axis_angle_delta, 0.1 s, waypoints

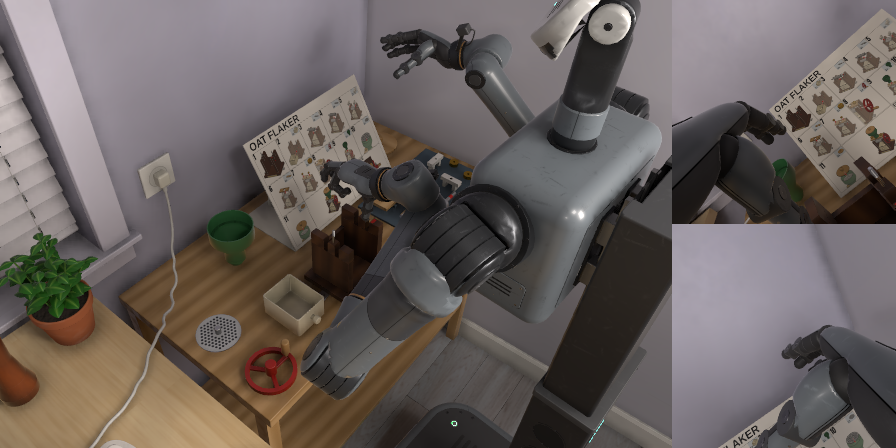R 570 -247 434, 59 71 -38, 79 -60 10, 96, tips 17 -13 122, 29 106 123, 6 107 125, -18 107 121. L 451 28 268, 39 3 -92, -92 3 -39, 96, tips 17 13 122, 29 -106 123, 6 -107 125, -13 -41 67. Base. Camera -179 725 1090, 50 -52 -69, -72 -69 0

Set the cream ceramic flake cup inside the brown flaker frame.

right position: 0.0 -0.5 -1.0; rotation: -0.92 0.20 0.34 4.9; thumb: 0.0 0.0 0.0
left position: 0.0 -0.1 0.0; rotation: 0.00 0.78 0.63 0.4; thumb: 0.0 0.0 0.0; middle: 0.0 0.0 0.0; ring: 0.0 0.1 0.1
base: 0.0 0.0 -0.1
